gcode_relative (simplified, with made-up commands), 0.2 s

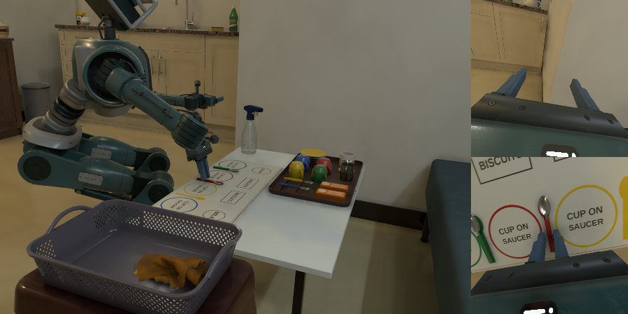R 345 -153 25, 22 -15 -96, -57 -82 0, 17. L 483 524 198, 63 77 0, 77 -63 -6, 88. Base. Camera 145 -1495 543, 21 93 -31, 98 -21 4

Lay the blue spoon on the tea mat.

T1 G91 G1 X10.5 Y-3.3 Z18.8 A-0.2 B-0.6 C0.0 S17.0
